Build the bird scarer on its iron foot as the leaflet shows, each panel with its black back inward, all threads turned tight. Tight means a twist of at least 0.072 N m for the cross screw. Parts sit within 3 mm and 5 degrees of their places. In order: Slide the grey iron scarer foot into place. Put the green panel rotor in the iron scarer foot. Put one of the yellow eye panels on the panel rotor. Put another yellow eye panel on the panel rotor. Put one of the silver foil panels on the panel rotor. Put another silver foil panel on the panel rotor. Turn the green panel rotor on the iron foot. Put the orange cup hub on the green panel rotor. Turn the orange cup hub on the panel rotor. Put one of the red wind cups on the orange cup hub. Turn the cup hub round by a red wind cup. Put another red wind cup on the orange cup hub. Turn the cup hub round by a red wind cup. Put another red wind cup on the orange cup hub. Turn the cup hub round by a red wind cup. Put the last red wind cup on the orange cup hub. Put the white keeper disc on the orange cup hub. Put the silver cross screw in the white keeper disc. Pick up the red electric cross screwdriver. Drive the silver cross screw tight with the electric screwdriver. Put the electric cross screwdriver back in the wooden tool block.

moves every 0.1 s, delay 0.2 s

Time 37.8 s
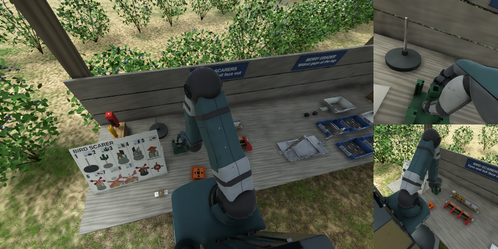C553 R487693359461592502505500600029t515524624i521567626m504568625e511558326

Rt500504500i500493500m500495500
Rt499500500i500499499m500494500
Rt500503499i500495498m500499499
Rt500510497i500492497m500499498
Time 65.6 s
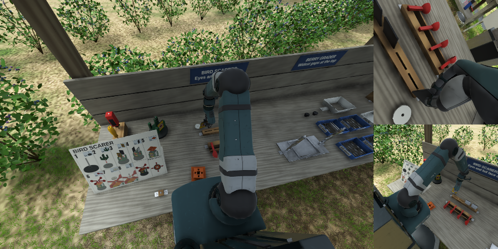C553 R531684391469592522544535417000t515532625i520546620m507547618e534564336

R465486511511467507500
R464486511511467506500
R464486512511467505500
R463487512510467504500
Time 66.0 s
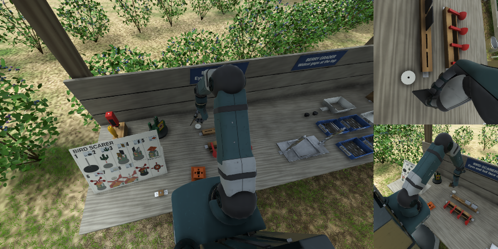C553 R515678396449585515571551453000t515532625i520546620m507547618e528560332

R463487512510467503500
R462487512511467503500
R462486512511467502500
R462487511511467501500
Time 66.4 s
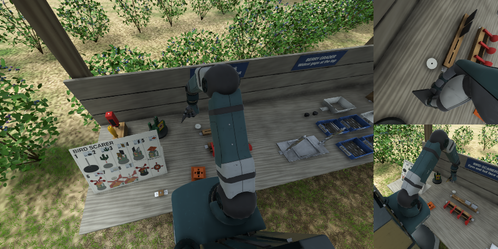C553 R499672400440580500580560499000t515532625i520546620m507547618e523558329

R461487511511467500500
R461487510512467500500
R461487509512468499500
R462488508512468498500
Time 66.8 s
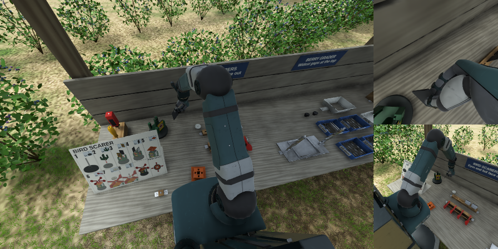C553 R482666405443580483568558546000t515532625i520546620m507547618e517558328

R461489507511467497500
R462489506512467496500
R463490505512468495500
R464491503512468495500
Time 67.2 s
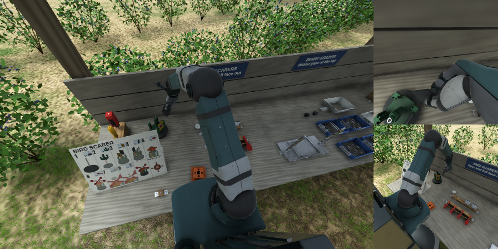C553 R467661408457586473538545581000t515532625i520546620m507547618e512559327

R465492501512468494500
R466493499511468493500
R468495497511468492500
R470497495511468491500
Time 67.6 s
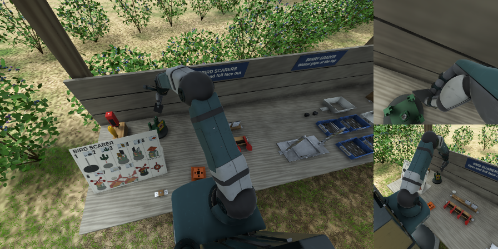C553 R454658410475593472503530595000t515532625i520546620m507547618e506562327

R473500492510468491500
R477503489509469490500
R481507486508469489500
R486513482506471489500
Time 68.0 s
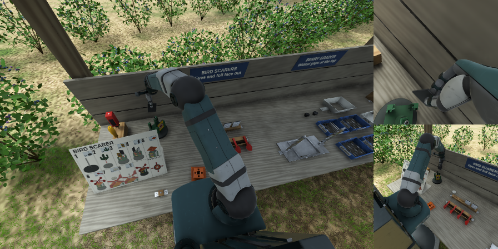C553 R441657408502598482456517588000t515532625i520546620m507547618e500565326

R491518480504474489500
R497519484502481492500
R500518489500489495500
R501512494499495497500
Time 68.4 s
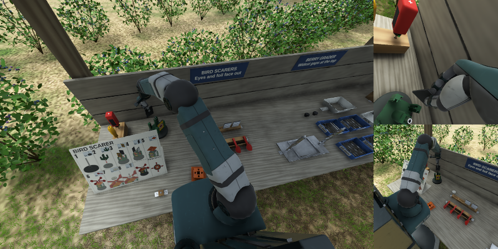C553 R436662402522597497426519564000t515532625i520546620m507547618e496566324

hold
hold
hold
R501501499500497499500
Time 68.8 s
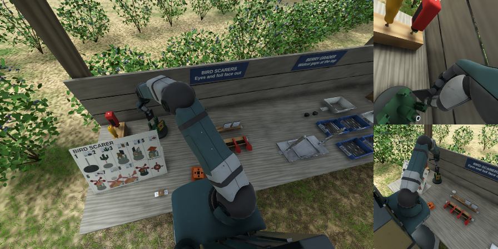C553 R436667399528596500420523556000t515532625i520546620m507547618e494568324

R501503499500494497500
R500506499500495497500
R500507500
R500508500500499500500
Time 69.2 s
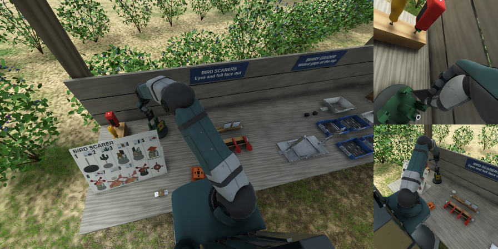C553 R436668399531595501418526552000t515532625i520546620m507547618e494568325

R500508500
R500508500
R500507500
hold
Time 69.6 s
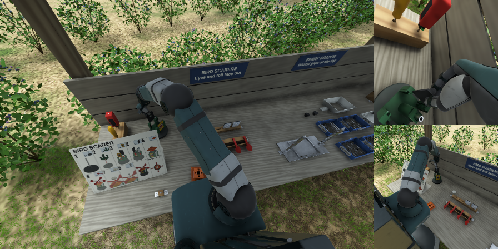C553 R436671399531595502418526551000t515532625i520546620m507547618e493570326

hold
hold
R504505504498508502500
R506512508496515504500
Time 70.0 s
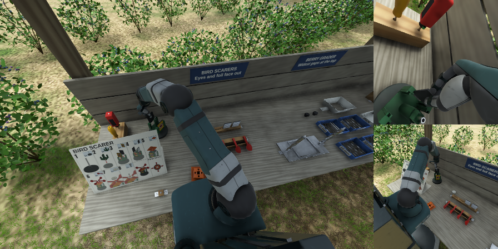C553 R436673399531595502418526551000t515532625i520546620m507547618e493571326

R506518508496516504500
R505521506497512504500
R503519503499506502500
R501514501
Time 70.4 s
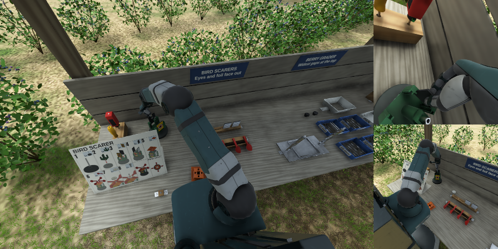C553 R438678401526596492427525564000t515532625i520546620m507547618e493574328

R501508500
hold
hold
R500499500
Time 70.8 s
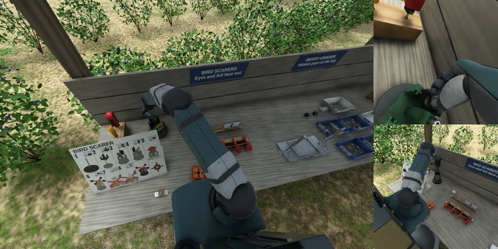C553 R439683402524596490429525566000t515532625i520546620m507547618e493578330

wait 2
Rt500495499i500507503m501507504
Rt501496499
Ri500507503m501507504
Rt500492500i500507502m500505503
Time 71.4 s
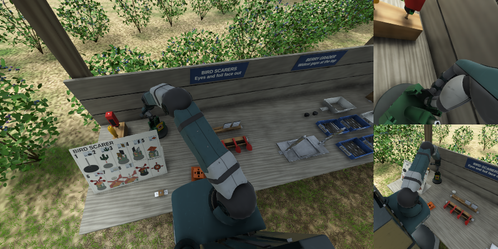C553 R439683402524597491429524566003t515531625i520549622m507549619e493578330

Rt499496500i500504501
Rt499499500i501502501m499502502
Rt500502500i501500501
Rt500502500m499501501
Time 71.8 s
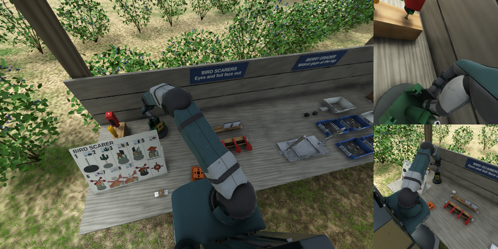C553 R439683402524597491429524566016t515525624i520556624m507556623e493578330

Ri500500501
Rt500501500m499500501
Rm499500501
hold
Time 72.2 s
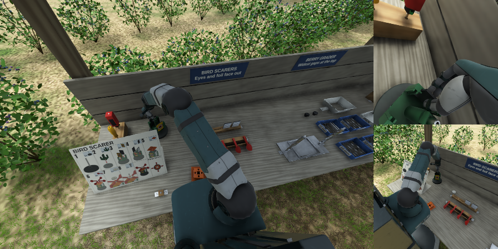C553 R439683402524597491429524566015t515527624i521557626m506557625e493578330

R500498500m499500500
R501489501500502501500m499500500
R503481503499505502500
R509483508498512504500
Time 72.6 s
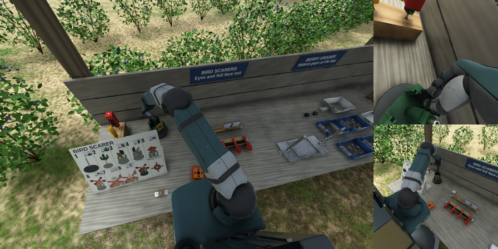C553 R439683402524597490429524566015t515527624i521557626m505557625e493577330

R515490514497519506500
R519496519496526509500
R521499521496529510500
R521500520497528510500
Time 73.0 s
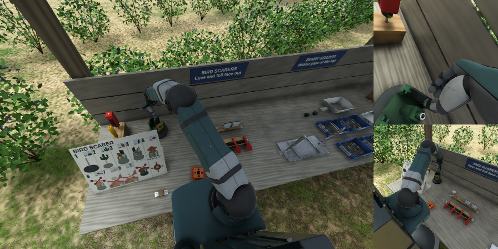C553 R442677406515598483443522579015t515527624i521557626m504557625e496574330

R519503518497524509500
R514510512498517506500
R508518507499510504500
R503523503
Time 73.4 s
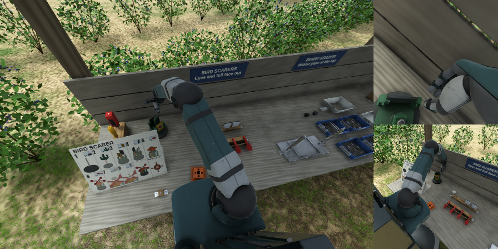C553 R450678413493597477474521594015t515527624i521557626m504557625e501574333

R498522502500498499500
R490514501501491497500
R481505501502486495500
R477500499502484495500
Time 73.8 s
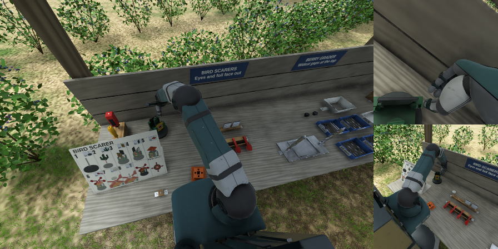C553 R450686415492597476476521595015t515527624i521557626m504557625e500579336

R476500496502484494500
R477499494503484495500
R478499491503484495500
R480500488503484495500
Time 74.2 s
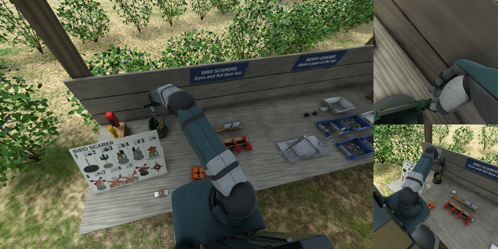C553 R441687414505598479457521588014t515527624i521557626m504557625e496585336

R480501486503484495500
R482500484504484496500
R484499481504484496500
R488499479504484496500
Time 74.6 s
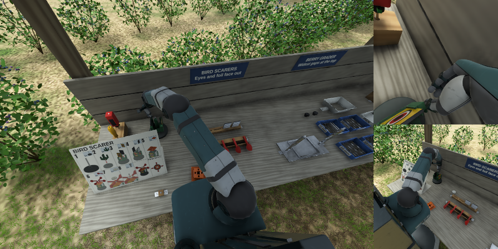C553 R434687410515598485440521577014t515528624i521557626m504557625e491588334

R490500478505484496500
R493500478505484496500
R495500477505484496500
R497500480505486497500
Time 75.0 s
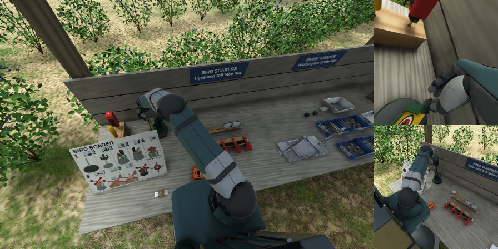C553 R428687401523597497423520560014t515528624i521557626m504557625e488584330

R498500484504490498500
R499498493
R498495500499500500500
R498487502
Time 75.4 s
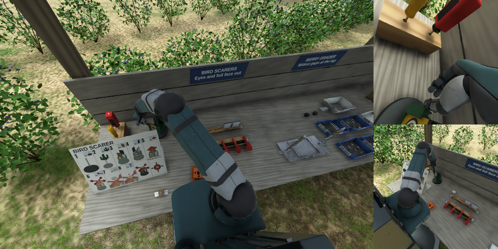C553 R427687394527596508414520547014t515528624i521557626m504557625e487578326

R499479501499501500500
R500473500
R501473500
R501483500
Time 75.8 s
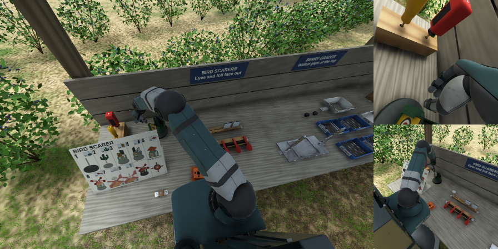C553 R427680394527596507415521548014t515528624i521557626m504557625e488576325

hold
hold
hold
R505488503498505501500
R511477505495511501500
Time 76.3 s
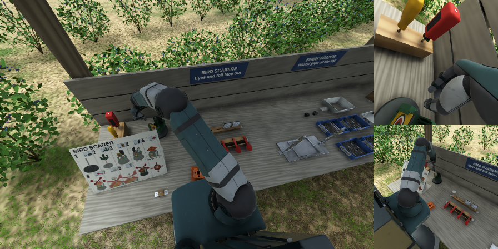C553 R427674394527596507415521548014t515528624i521557626m504557625e489572323

R521474508492518501500
R529478509489524502500
R535482511488529502500
R538486510488530502500
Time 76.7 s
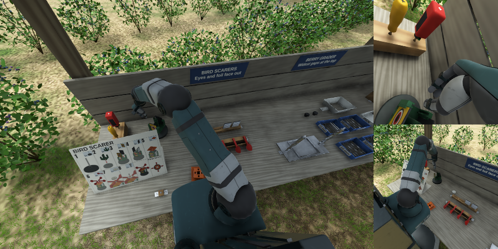C553 R431667396526597496422523559014t515528624i521557626m504557625e492569324

R541489509488531502500
R543492507489532501500
R544494506489532501500
R545496505490532501500
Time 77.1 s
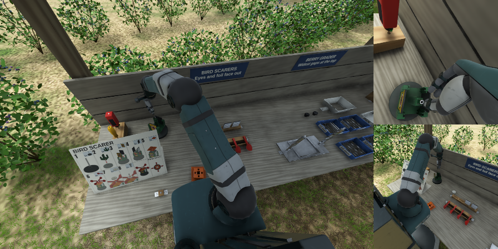C553 R446661399515594470453533582014t515528624i521557626m504557625e500565325

R546498504491532501500
R546498503491532501500
R547500502491532500500
R547502502492532500500
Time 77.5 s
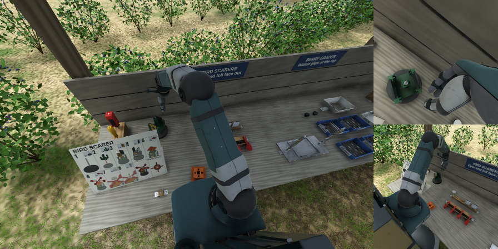C553 R464659400494589454493545589014t515528624i521557626m504557625e508561327

R547503501492533500500
R547503500492533499500
R547504499492532499500
R547506498493532499500
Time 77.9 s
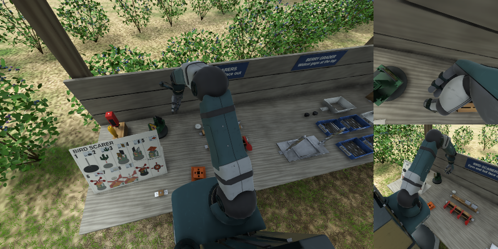C553 R483659400471583452534555576014t515528624i521557626m504557625e517558328

R547507497493533498500
R546507497493533498500
R546508497493532498500
R545509496493532497500
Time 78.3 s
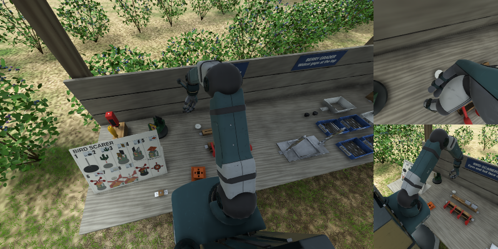C553 R502661400451579463565561545014t515528624i521557626m504557625e526556329

R545509496493532497500
R544510496493533496500
R543511496493533496500
R543512496492532496500
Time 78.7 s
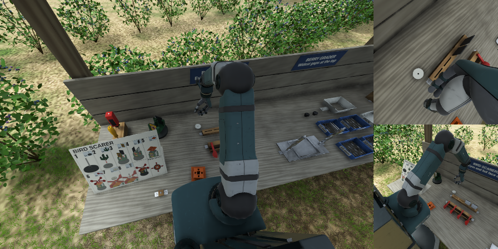C553 R522665399441579481580561503014t515528624i521557626m504557625e534557330

R543513496492532495500
R542514496492532495500
R541515497492532494500
R541516497491532494500
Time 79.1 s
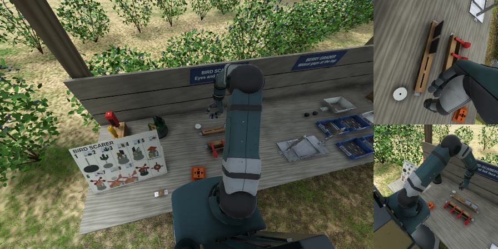C553 R541670398442581501574553459014t515528624i521557626m504557625e543560333

R540517498491531493500
R539518499490531493500
R537518499490529493500
R533518500491525493500
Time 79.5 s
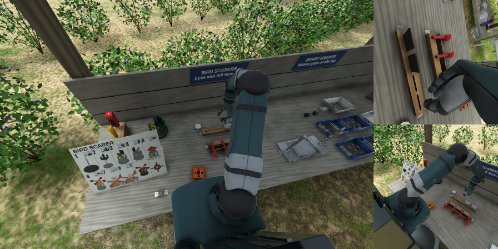C553 R560677397454587515550540423014t515528624i521557626m504557625e552568338

R524515500493520494500
R516512500494514496500
R508506501497507498500
R502502501
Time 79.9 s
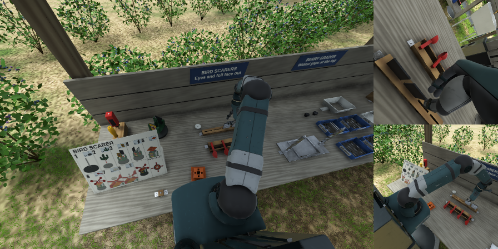C553 R575684397468593518520525405014t515528624i521557626m504557625e560579342

hold
R499500500500500500500
hold
R499501500
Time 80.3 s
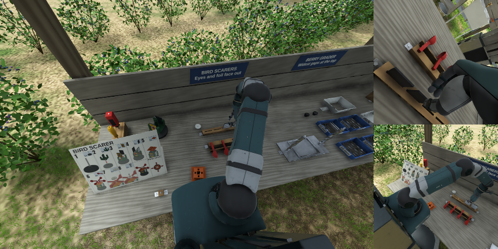C553 R577686397471594517514522403014t515528624i521557626m504557625e561582343

R499508499
R499515498
R500520498
R500520499
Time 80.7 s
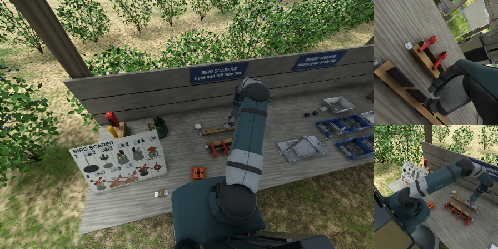C553 R577687397471594517514522403014t515528624i521557626m504557625e561583344

R500516500
R500510500
R500505500
hold
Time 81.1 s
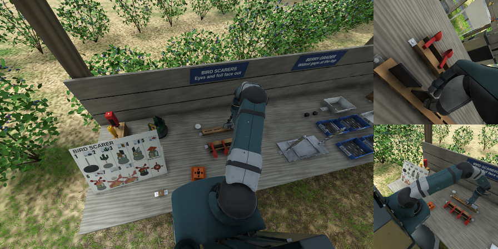C553 R577695396471594517514522403014t515528624i521557626m504557625e562588345

hold
Rt499505500i500494498m500493496
hold
Rt500506500m500493496
Rt501505500i500497499m500495497
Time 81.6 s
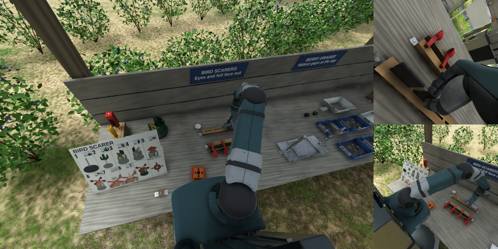C553 R577697396471594517514522403014t515528624i521556626m504557625e562588345

Ri500498499m500496497
Rt501505500m501494496
Rt501507499m501493496
Rt501509498i499500499m501493495
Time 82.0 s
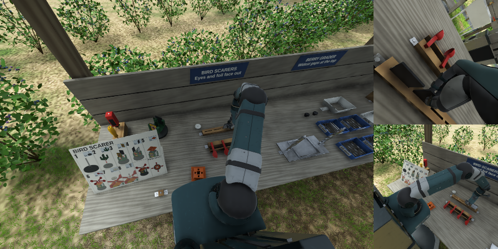C553 R577697396471594517514522403002t515533625i521550624m504549621e562588345

Rt501510497i499499499
Rt500511497i500498499
Rt499511496i500497498
hold
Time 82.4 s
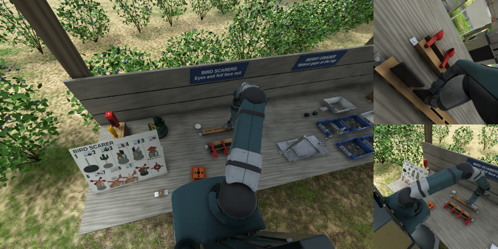C553 R577696396471594517514522403000t516533625i521549622m507548620e562588345

R500499500
R500492500
R500484500
R500480499
R498480499
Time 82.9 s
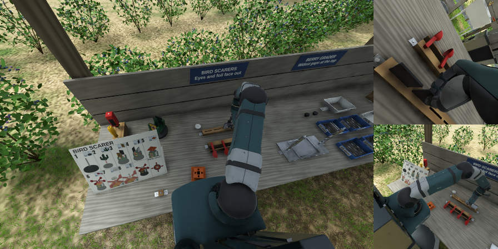C553 R577694396471594517514522403000t515533625i521548621m507548619e562588345

R488484500500497500500t500503500i500496498
R476488500500494501500t499505499i499495497
R463488499499491501500t499506499i499494497
R454486497499489501500t499510498i499495497
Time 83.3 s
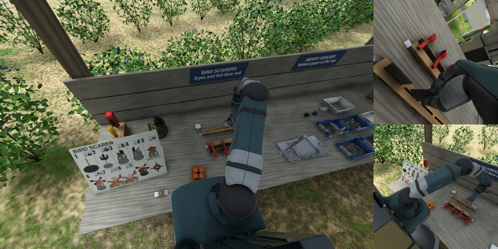C553 R575688396471594517516522404000t515533625i521548621m507547619e560582343

R448485496499487501500i500495497
R446484495499486501500t499513497
R446485494498485502500
R447485494498485502500
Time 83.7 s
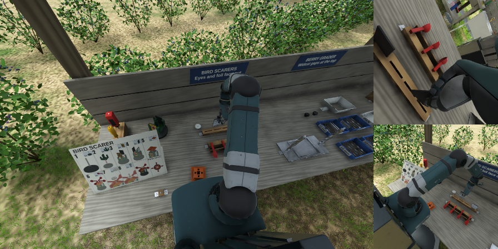C553 R553681395467594510533521408000t515531626i520545620m506546618e549575342

R447485494498485502500
R446485494498485501500
R446487494497485501500
R446487495498485501500
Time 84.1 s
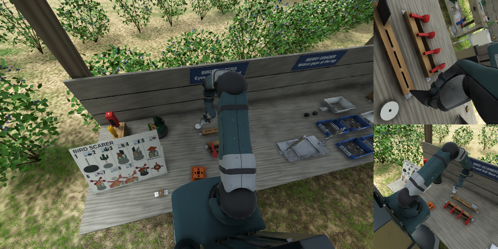C553 R529675392464593500552520417000t514532626i521545620m507546618e535570340

R446489495498486501500
R445489496499486501500
R445491498499486501500
R445493499500487501500
